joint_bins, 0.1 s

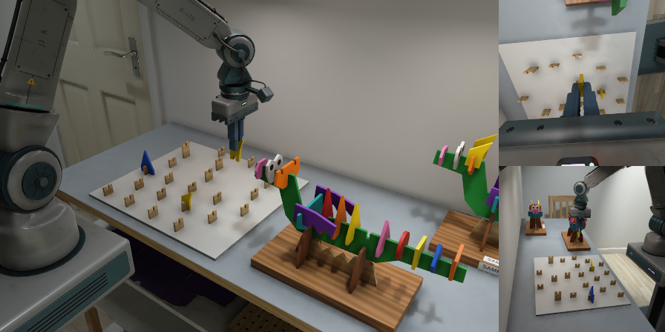R joints -5 23 -34 111 18 52 56, 483 -163 212, 0 3 -100, -100 6 0, 5. Torso joints 519. Base. Camera -261 -702 653, 73 49 -48, 55 -83 -2

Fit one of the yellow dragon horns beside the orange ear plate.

133 127 125 121 124 136 124 0 128 128 128 128
